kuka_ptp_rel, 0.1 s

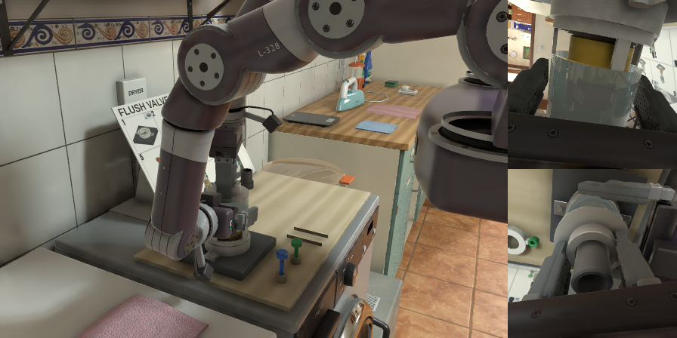R joints -23 52 19 76 -1 33 1, 491 -12 1010, 0 -1 -100, -38 92 -1, 51. L joints 1 86 15 66 -87 -74 13, 491 -17 956, 13 -96 -26, 99 13 -1, 94. Torso joints 903. Base. Camera 86 666 1339, 43 -83 -35, -89 -46 2

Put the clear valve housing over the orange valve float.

R: GRIP(41.1)
L: PTP_REL {A1 0.02, A2 0.35, A3 -0.05, A4 -0.32, A5 0.03, A6 -0.45, A7 -0.07}
L: GRIP(54.0)
